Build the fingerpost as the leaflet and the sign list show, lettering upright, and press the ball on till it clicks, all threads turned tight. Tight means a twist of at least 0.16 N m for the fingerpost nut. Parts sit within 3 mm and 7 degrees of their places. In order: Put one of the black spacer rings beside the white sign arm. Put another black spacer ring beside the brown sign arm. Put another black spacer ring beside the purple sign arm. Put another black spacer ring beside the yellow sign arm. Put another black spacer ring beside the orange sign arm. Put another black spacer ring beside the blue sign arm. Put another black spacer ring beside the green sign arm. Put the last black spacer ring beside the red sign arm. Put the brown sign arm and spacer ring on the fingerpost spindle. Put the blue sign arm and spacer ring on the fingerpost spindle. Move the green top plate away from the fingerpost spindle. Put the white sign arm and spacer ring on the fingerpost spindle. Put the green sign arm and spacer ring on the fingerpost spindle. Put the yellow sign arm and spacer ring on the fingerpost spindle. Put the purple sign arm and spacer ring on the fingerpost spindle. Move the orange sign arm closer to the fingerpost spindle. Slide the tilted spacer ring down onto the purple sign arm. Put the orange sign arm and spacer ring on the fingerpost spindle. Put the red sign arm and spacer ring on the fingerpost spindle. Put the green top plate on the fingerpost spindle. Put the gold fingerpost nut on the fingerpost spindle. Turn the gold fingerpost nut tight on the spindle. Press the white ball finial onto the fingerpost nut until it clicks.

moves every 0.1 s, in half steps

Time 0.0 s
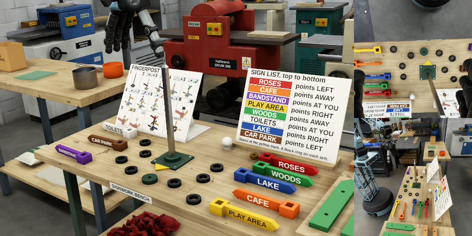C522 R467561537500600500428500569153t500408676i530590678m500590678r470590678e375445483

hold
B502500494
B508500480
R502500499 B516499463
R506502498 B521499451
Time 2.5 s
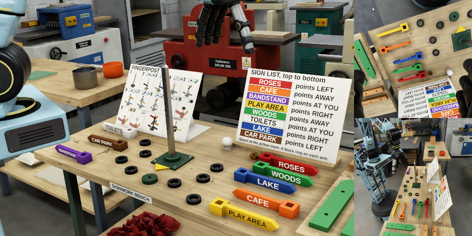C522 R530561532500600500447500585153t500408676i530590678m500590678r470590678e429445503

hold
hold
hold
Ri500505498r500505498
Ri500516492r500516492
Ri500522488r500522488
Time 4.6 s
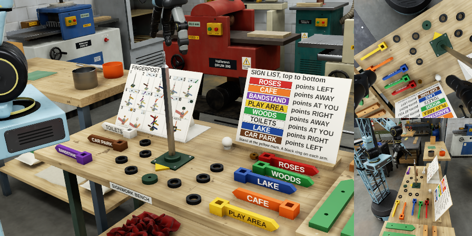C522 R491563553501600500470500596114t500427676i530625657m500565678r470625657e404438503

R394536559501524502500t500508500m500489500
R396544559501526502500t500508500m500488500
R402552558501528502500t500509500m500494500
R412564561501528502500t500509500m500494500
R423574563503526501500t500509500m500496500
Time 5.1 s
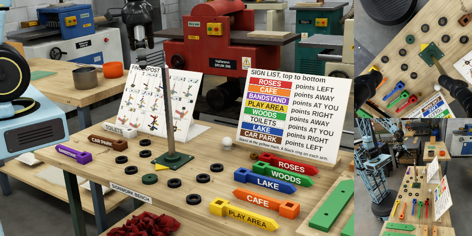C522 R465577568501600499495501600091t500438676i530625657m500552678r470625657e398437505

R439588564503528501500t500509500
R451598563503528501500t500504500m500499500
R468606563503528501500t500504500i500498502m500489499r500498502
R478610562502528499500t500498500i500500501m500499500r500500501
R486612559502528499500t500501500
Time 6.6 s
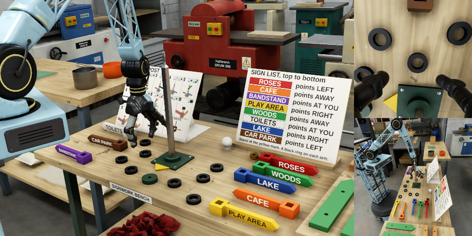C522 R455665612499600499560502580078t500448676i530623659m500549678r470623658e439484577

R508576522504508499500
R508542510503504497500
R503516503
hold
hold
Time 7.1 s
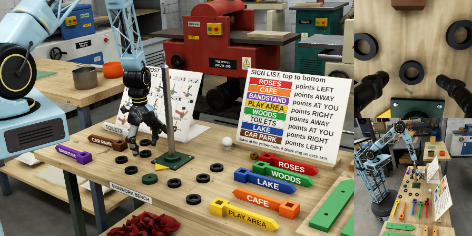C522 R456672614500600500563500578078t500448676i530623659m500549678r470623658e440493584

hold
hold
R499518498t500503500i500502498m500497499
R497536499t500507495m500493494
R497546499t500510490m500490489
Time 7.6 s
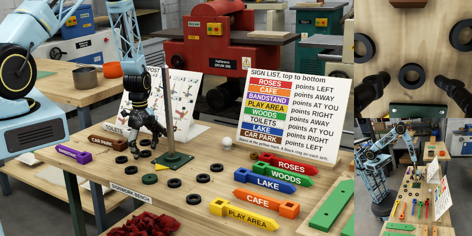C522 R456677614500600500563500578069t500452674i530622659m500544674r470623658e441496586

R499540498t500511485m500489485
R501534497t500512486m500490488
R503528501t500513490m500490493
R504520505m500497497
R503514503m500497499
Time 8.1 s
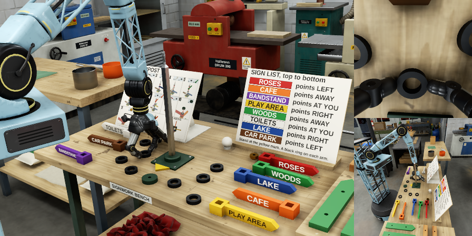C522 R455682613499600499562501578042t500465657i530622659m500531660r470623658e443501588

Rt500502504
Rt500500509i500501499m500488496r500499500
Rt500507507i500497502m500478492r500496503
R503502501500498500500t500514503i500493505m500471486r500493506
R504476505500494500500t500513502i500492506m500475488r500493505
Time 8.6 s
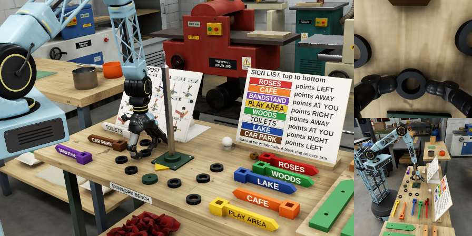C522 R455680614499600499562501579040t500464663i530615665m500527659r470616665e443500588

R506444511502484499500t500515496i500494505m500473488r500494505
R507420525502460499500t500517487i500497502m500475489r500495504
R510416537500440500500i500499500m500478491r500493505
R508428548498430501500t500515489m500479491r500496503
R503442554498428501500t500513493i500496502m500480492
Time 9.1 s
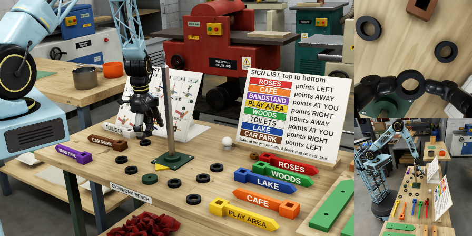C522 R457662623500600500520500598038t500465659i530608670m500526660r470607671e443488578

R494456558500428500500t500511495i500493504
R487468561500430500500t500510496i500492504m500480491
R477478562500430500500i500493504m500481491
R474486561500428500500t500510496i500495502m500482492
R469492559501428502500t500509496i500495502m500483492
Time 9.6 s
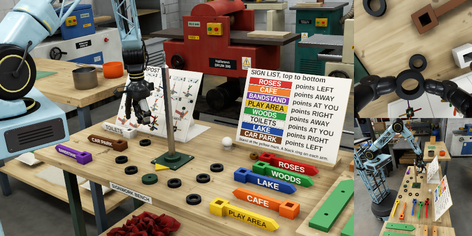C522 R452655638500600500455500589039t500464659i530598675m500526660r470607671e446488576

R466500558501430502500
R464506557500430500500t500509497i500497501
R464510557500428500500
R462518557500428500500
R462528557500430500500
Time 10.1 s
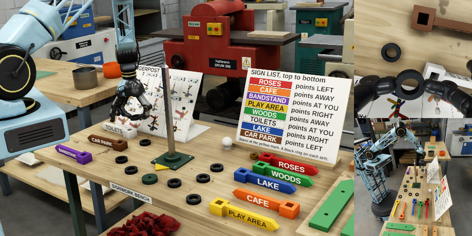C522 R442657654500600499409501542039t500464659i530595676m500525660r470607671e450497581

R460540558501430502500
R462550553501432502500
R472558538502444499500
R479556525502460499500
R490534512502480499500
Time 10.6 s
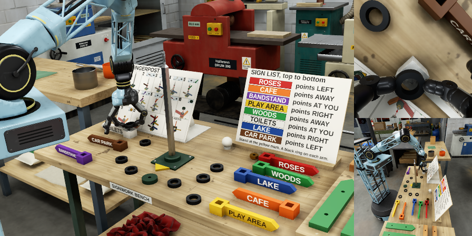C522 R434671664500600499400500493039t500464659i530595676m500525660r470607671e452514590

hold
hold
hold
R498508494t500507498m500487494
R494514489t500502499m500495498
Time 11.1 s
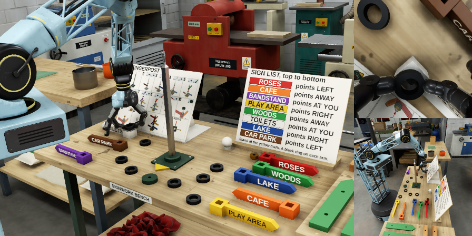C522 R434672664500600500400500493039t500463659i530595676m500525660r470607671e452515590

Rt500500501m500500501
Rt500499501m500501500
R499502498t500500502
Rt500500503m500501500
R500500500t500497506m500503500
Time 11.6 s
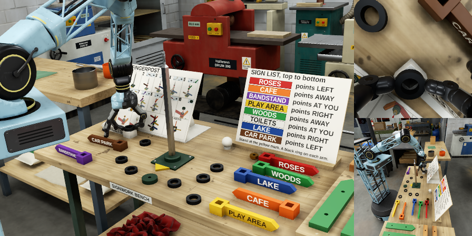C522 R434673663501600500400501493043t500462661i530595676m500528661r470607671e451516591

R500500500t500492510i500510495m500509500r500506496
R500498500t500489514i500517491m500518511r500507495
R499492498501498502500t500487512i500517491m500515514r500513490
R504476494499492503500t500484509i500516490m500513515
R513460489499484503500t500485504i500514489m500507508r500509493
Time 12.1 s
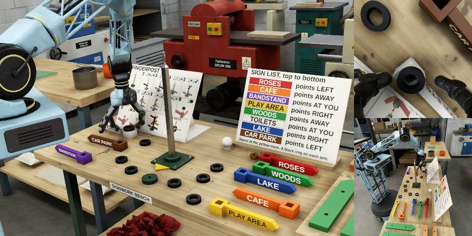C522 R434668663501600500401501489074t500450675i530614665m500547676r470618663e451513589

R528444477499466503500t500491501i500511491r500507493
R540444464499448503500t500497500i500508494r500505496e556472438
R549464454499438503500r500504496e562486438
R550486451498436501500t500502500e560498443
R546504451500436500500t500503500e554506450
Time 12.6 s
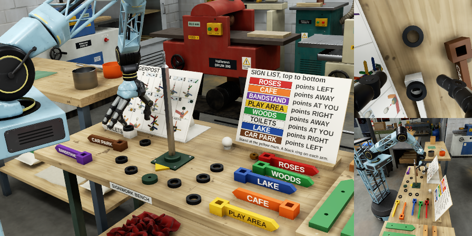C522 R445658652500600500418500442082t500445676i530624657m500550678r470624657e464507575

R543520450500438500500t500504500
R537538450498440501500
R529550453498442501500
R520554467500452500500
R510550481500468500500
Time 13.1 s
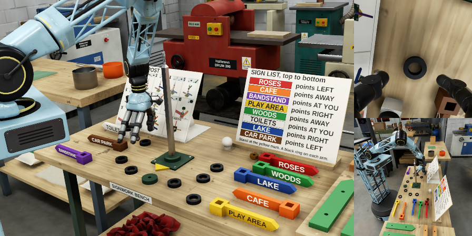C522 R453670642500600500457500410079t500448676i530624657m500550678r470625657e475514568

R503532492500484500500
hold
hold
hold
R500518500t500502500m500498500
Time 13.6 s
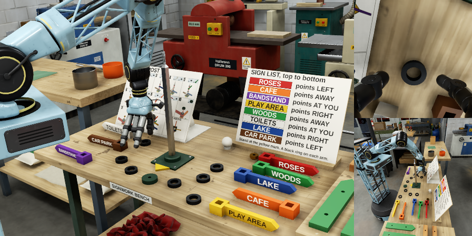C522 R453673641500600500460500408079t500448676i530624657m500550678r470625657e476517568

R499534498t500505498m500495498
R497542499t500509492m500491492
R500536500t500511487m500489487
R499534498t500512484m500488485
R498530494t500515488m500490489
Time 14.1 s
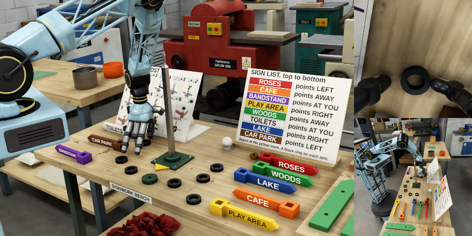C522 R453680642501600502460502408056t500456663i530624657m500536663r470625657e476521571

Rm500490495
Rt500509497m500496498
Rt500505500m500496500
Rt500501506m500495498r500499501
Rt500503508i500496504m500484494r500495505
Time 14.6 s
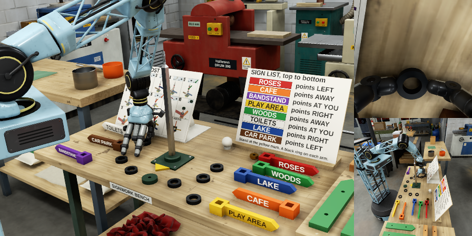C522 R453681641500600500460500408041t500466658i530624657m500530660r470624657e476523572

R501498497t500511505i500493506m500475488r500493506
R498470488t500512502i500493506m500474487r500493506e506478481
R493438477498502501500t500511500i500492506m500474490r500492506
R471416457500516500500t500517489i500492506m500477491r500492506
R442418443500534500500t500517485i500492506r500492506
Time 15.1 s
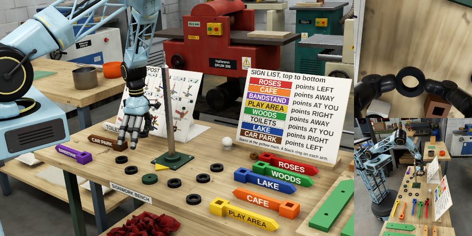C522 R449668634501600501453501412038t500464663i530613666m500526660r470613666e475512566

R410450461498546501500t500516486i500492505m500479491r500492505
R393484487498552501500t500512490i500492505m500480492r500492505
R405520504498546501500t500511494m500481493r500492505
R438546504498532501500t500509496i500493504m500483494r500492505
R470544501498518501500t500506498m500488496
